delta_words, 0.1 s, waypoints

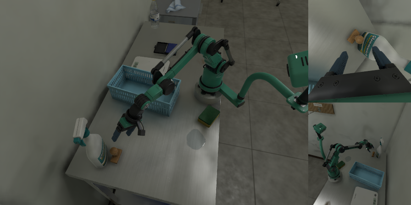R -148 618 320, -49 84 -22, -62 -52 -58, 58. Camera 763, -4 80 60, 100 5 0

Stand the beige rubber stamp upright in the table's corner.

R left 8 down 9 near 7 tipaway 13 ccw 12 tipleft 7
